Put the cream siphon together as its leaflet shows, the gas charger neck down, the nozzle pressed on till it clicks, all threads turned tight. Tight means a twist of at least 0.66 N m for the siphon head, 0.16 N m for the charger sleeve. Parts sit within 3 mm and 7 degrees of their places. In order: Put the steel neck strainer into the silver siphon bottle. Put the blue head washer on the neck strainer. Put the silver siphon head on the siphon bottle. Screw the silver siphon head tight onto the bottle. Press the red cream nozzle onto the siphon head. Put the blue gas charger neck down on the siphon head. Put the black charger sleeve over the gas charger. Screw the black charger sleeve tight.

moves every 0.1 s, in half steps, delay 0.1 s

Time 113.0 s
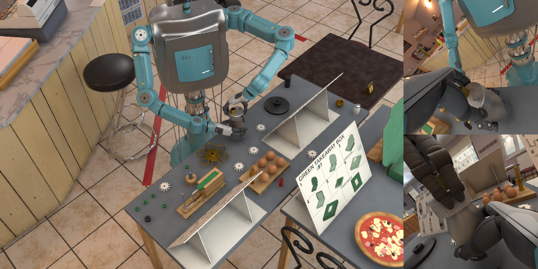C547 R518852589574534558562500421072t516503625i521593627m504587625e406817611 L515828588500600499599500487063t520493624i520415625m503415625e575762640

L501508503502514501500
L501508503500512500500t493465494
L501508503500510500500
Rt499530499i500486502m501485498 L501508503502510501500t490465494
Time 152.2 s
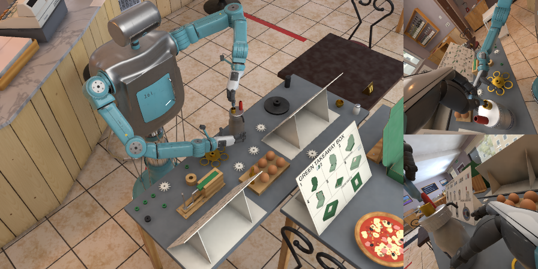C547 R509845572532535588594500466096t515488623i521606624m504606626e401816529 L511804587500600501526499597009t515467624i522444625m504442625e518751680

L500512500
L500512500
L500512500
L500512500
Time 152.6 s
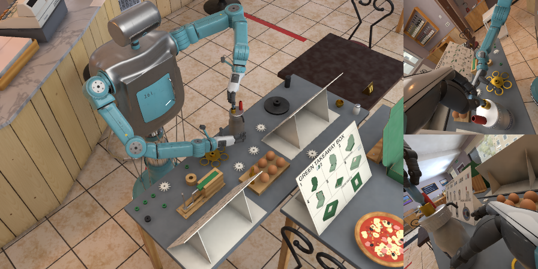C547 R509845572532535588594500466096t515488623i521606624m504606626e401816529 L511806587499600501526499597009t515467624i522444625m504442625e518752680

L500512500
L500512500
L500510500
L500510500
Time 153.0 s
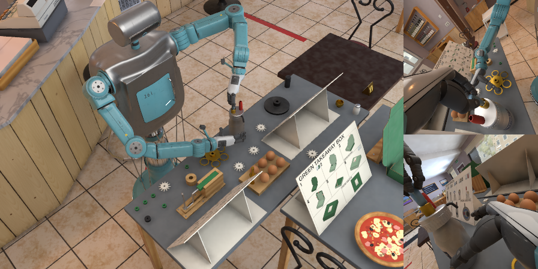C547 R509845572532535588594500466096t515488623i521606624m504606626e401816529 L511809586499600501526499597009t515467624i522444625m504442625e519752680

L500510500
L500508500
L500506500
L500506500
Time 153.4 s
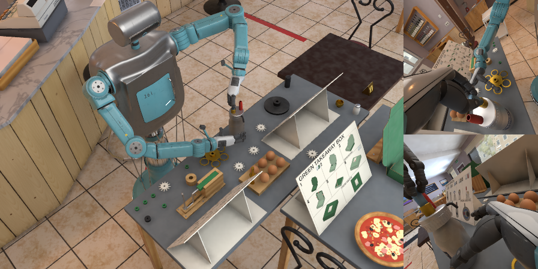C547 R509845572532535588594500466096t515488623i521606624m504606626e401816529 L511811586499600501526499597009t515467624i522444625m504442625e519753679

L500506500
L500506500
L500504500
hold
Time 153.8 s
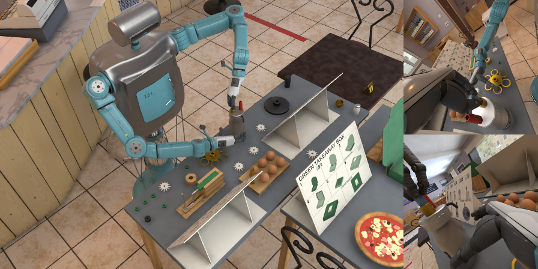C547 R509845572532535588594500466096t515488623i521606624m504606626e401816529 L511812586499600501526499597009t515467624i522444625m504442625e519753679

L500500500t499488496i499507497m501505497
hold
hold
Lt500488496i499507498m500506498
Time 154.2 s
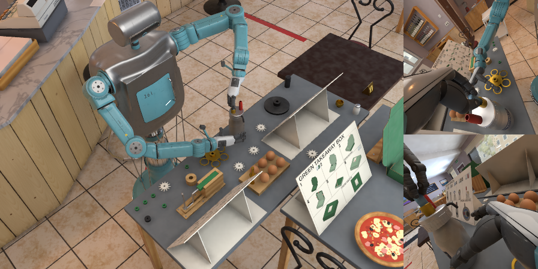C547 R509845572532535588594500466096t515488623i521606624m504606626e401816529 L511812586499600501526499597009t514466624i521444625m504441624e519753679

hold
hold
Lt500493498i499504498m500504498
Lt500499500i500501500m500501500
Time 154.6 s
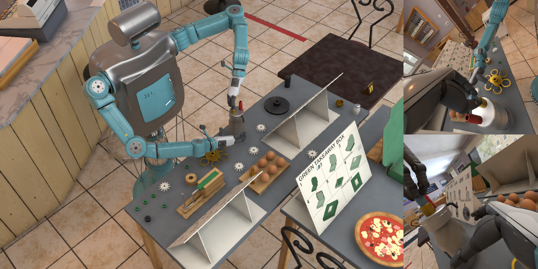C547 R509845572532535588594500466096t515488623i521606624m504606626e401816529 L511812586499600501526499597009t514466624i521444625m504441625e519753679

Lt500501500i500499500m500499500
Lt500501500i500498500m501498500
Lt500502500i500498500m501497500
Lt500502500i500497500m500497500
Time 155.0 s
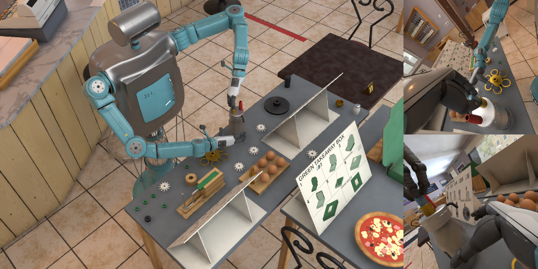C547 R509845572532535588594500466096t515488623i521606624m504606626e401816529 L511812586499600501526499597013t514468624i521442625m504440625e519753679

Lt500507500i500489500m500492500
Lt501506500i500490500m500494500
hold
hold
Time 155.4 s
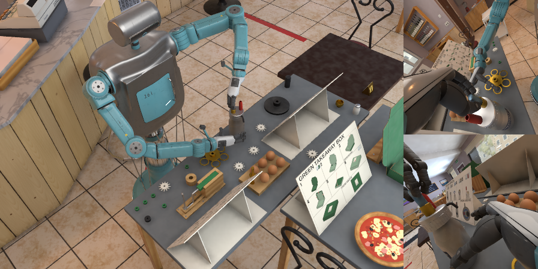C547 R509845572532535588594500466096t515488623i521606624m504606626e401816529 L511812586499600501526499597026t514474624i521434625m504433625e519753679

Lm500499500
hold
hold
hold
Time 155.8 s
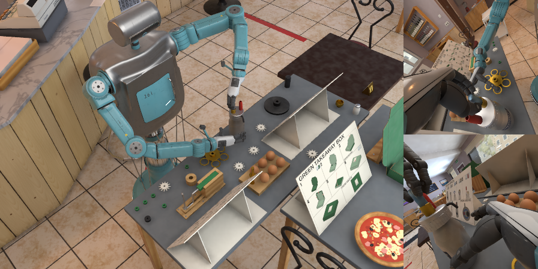C547 R509845572532535588594500466096t515488623i521606624m504606626e401816529 L511812586499600501526499597029t515475624i521431626m505431625e519753679

L500476500t500504500i500496500m500495500
L504450502500498500500t500507500i500493500m500493500
L513436515500486500500
L527444532500472500500
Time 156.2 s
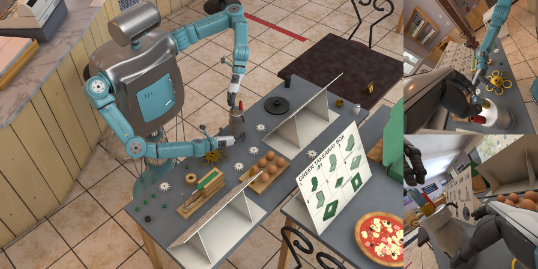C547 R509845572532535588594500466096t515488623i521606624m504606626e401816529 L511805587499600501525499597039t515480624i521426626m504426625e518752680

L550476558500460500500
L567514579500452500500
L576538588500450500500
L578544589500452500500
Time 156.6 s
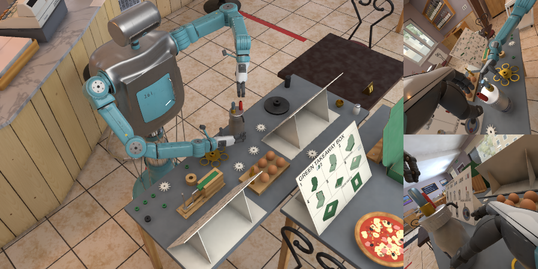C547 R509845572532535588594500466096t515488623i521606624m504606626e401816529 L522803600498600500495500600043t515482624i521424626m504424625e512756692

L578544589501454498500
L575544590503454499500e450534545
L575544590503454499500e453534540
L576542588501454498500
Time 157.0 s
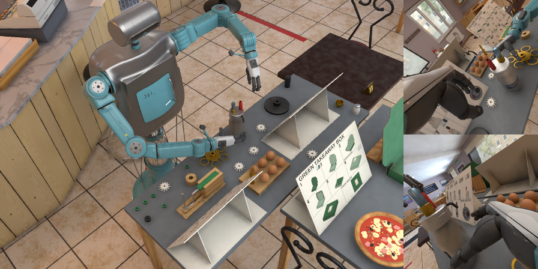C547 R509845572532535588594500466096t515488623i521606624m504606626e401816529 L538812618498600500462499593043t515482624i521424626m504424625e501764704

L576544588501454498500
L576544588501452498500
L576544588501452498500e482512511
L576544588501454498500e488508508
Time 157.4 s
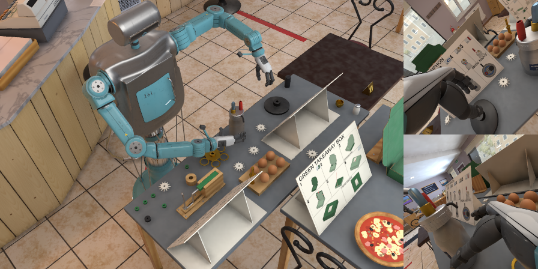C547 R509845572532535588594500466096t515488623i521606624m504606626e401815529 L554821637499600500434499575043t515482624i521424626m504424625e494768710

L576544588501454498500e494504504
L578542589501454498500e503502497
L576544588501454498500e513502491
L576542588501452498500
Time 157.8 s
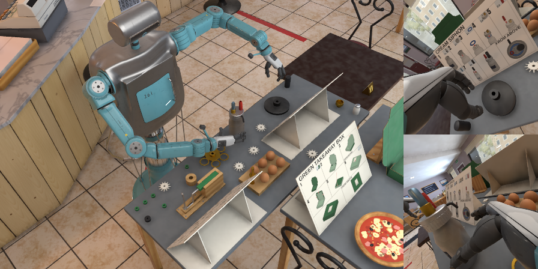C547 R509845572532535588594500466096t515488623i521606624m504606626e401816529 L570830655499600500413499549043t515482624i521424626m504424625e492770711

L576542588501452498500
L577544586501454498500e542470471
L573544580503458499500e554466459
L565544570503462499500e554476450
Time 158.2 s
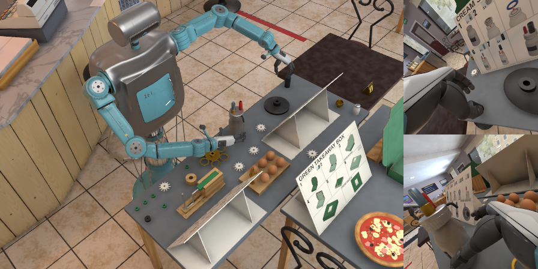C547 R509845572532535588594500466096t515488623i521606624m504606626e401816529 L585839674499600500402499518043t515482624i521424626m504424625e498767707

L548540549501472498500
L528534526501484498500
L511522509501494498500
hold
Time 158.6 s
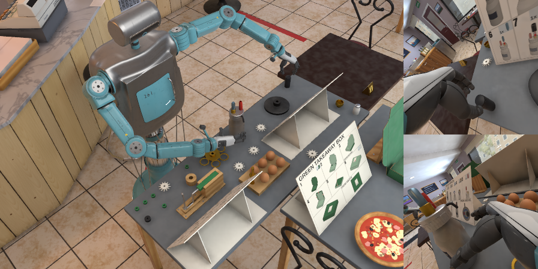C547 R509845572532535588594500466096t515488623i521606624m504606626e401816529 L593847683499600500400499501043t515482624i521424626m504424625e507764698

hold
L501500498
hold
hold
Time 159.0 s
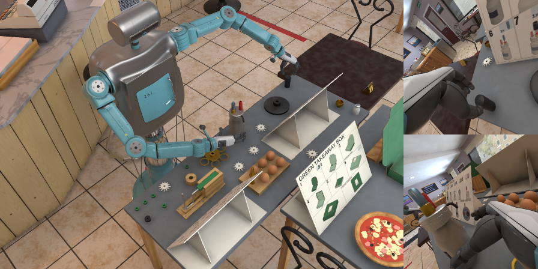C547 R509845572532535588594500466096t515488623i521606624m504606626e401816529 L594847683500600500400500501043t515482624i521424626m504424625e508764697

hold
R504502511t500507502i500493502m500495500 L502508501
R510506522 L502516501498498499500
R515512535i500494501 L502524501
R518516541t500501500i500499500m500501500 L502526501
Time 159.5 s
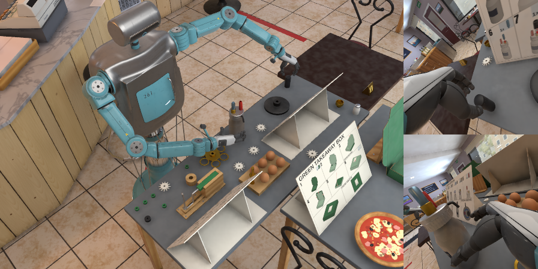C547 R510846573532535588594500466096t515491624i521603625m504604626e402816530 L594848683500600500400500501043t515482624i521424626m504424625e509764696

R517518543t500506501i500496501m500499500e522502534 L502524501
R515516540t500499500i500500499m500498500e522498528 L501520498
R513514534t500503501i500497501m500498500e519496522 L500516500
R511512529t500510501i500493501m500496500e515498520 L500514500
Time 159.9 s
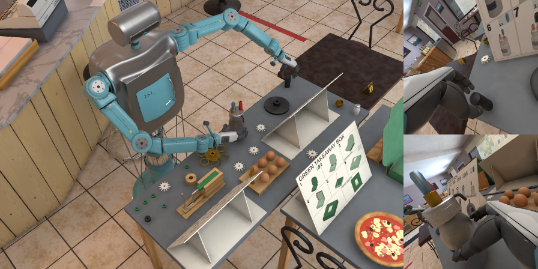C547 R513849583532534588594500466087t515497625i521597626m504601626e406816537 L594854683500600499400500500043t515482624i521424626m504424625e511765693

R509510524t500499500i499500500m500499500e512498517 L500508500
R507506519t500504500i500497500m500498500e510498516
R504504511t500494498i500506499m500501500e507498510 Le497504503
Rt500495498
